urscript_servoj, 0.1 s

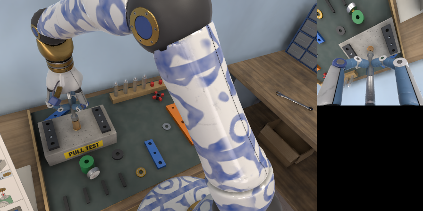R joints -25 32 -3 89 2 59 -13, 522 198 952, -1 0 -100, 82 57 -1, 6, tips 0 -11 132, 11 5 133, -9 6 132. Torso joints 517. Base. Camera 42 229 1453, 56 -40 -73, -47 -88 11
servoj([-0.4388, 0.5648, -0.0488, 1.5569, 0.0326, 1.0326, -0.2292])
rq_move(244)
set_thumb([0.000, -0.011, 0.132])
set_index([0.011, 0.005, 0.133])
set_middle([-0.009, 0.006, 0.132])
set_torso([0.517])
set_base([0.000, 0.000, 0.0000])

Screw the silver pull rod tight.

servoj([-0.5390, 0.5709, -0.1847, 1.5551, 0.1118, 1.0374, 0.2048])
rq_move(255)
set_thumb([0.000, -0.002, 0.126])
set_index([-0.003, -0.001, 0.123])
set_middle([0.003, -0.002, 0.123])
set_base([0.000, 0.000, -0.0001])
